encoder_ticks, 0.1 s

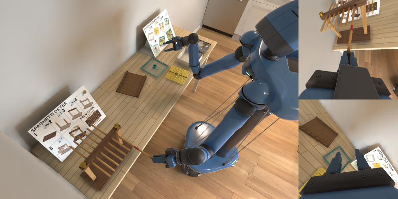R joints 6 34 131 0 -110 126, 610 -269 319, 82 -8 -57, 40 -63 66, 44. L joints 56 31 120 40 -105 -61, 486 573 268, 81 8 -58, -27 -82 -50, 9. Torso joints 615. Base. Camera 468 904 1234, 12 -58 -81, -97 -25 4
2114,2435,3540,2049,794,3483,44,2689,2405,3409,2507,854,1357,9,615,0,0,2048

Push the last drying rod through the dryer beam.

2114,2435,3540,2049,794,3483,44,2677,2406,3408,2498,858,1361,0,615,0,0,2048
